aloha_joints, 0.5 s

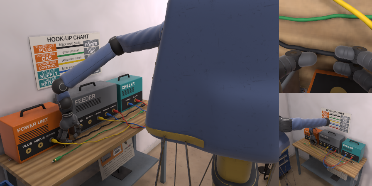R joints 80 27 -111 89 -70 -17 76, 769 -170 25, 7 -15 -99, 22 97 -13, 28, tips 0 -26 159, 15 25 160, -15 25 160. Torso joints 872. Base. Camera -77 784 719, 36 -88 -31, -93 -38 -1
[1.391, 0.471, -1.941, 1.561, -1.223, -0.299, 1.326, 0.18, 0.000, -0.026, 0.159, 0.015, 0.025, 0.160, -0.015, 0.025, 0.160, 0.872, 0.000, 0.000, 0.000]

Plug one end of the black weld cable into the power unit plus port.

[1.388, 0.473, -1.944, 1.574, -1.221, -0.306, 1.336, 0.18, 0.000, -0.027, 0.159, 0.015, 0.026, 0.160, -0.015, 0.025, 0.160, 0.872, 0.000, 0.000, 0.000]
